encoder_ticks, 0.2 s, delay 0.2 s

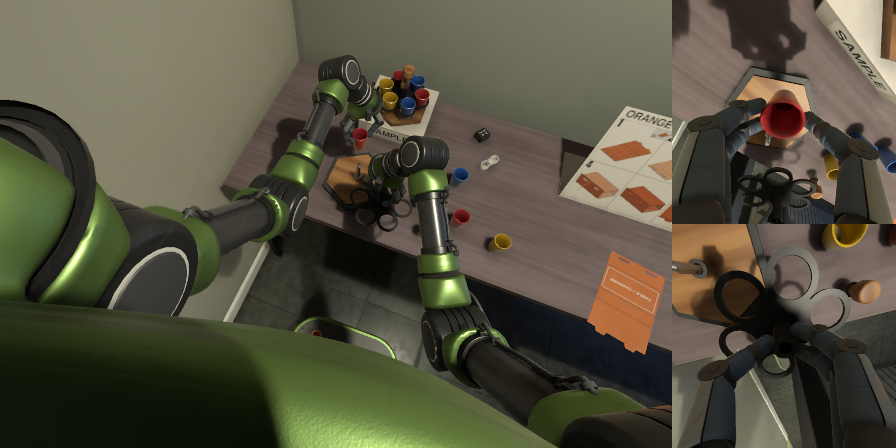R joints -26 14 94 28 -84 130, 508 43 962, -1 -6 -100, -19 -98 6, 16, tips 0 -18 145, 12 16 146, -12 14 146. L joints -1 30 69 32 -77 123, 684 162 961, -2 2 -100, 56 -83 -2, 37, tips 0 27 145, 12 -27 146, -12 -27 147. Torso joints 735. Base. Camera 89 25 1717, 37 13 -92, 34 -94 0
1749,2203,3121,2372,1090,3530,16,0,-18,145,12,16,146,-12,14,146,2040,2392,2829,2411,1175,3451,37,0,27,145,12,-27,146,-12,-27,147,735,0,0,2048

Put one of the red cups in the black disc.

1752,2202,3121,2374,1089,3528,1,0,-10,142,12,7,143,-12,8,144,2037,2393,2827,2409,1176,3453,22,0,17,142,12,-19,145,-12,-18,145,735,-6,31,2048
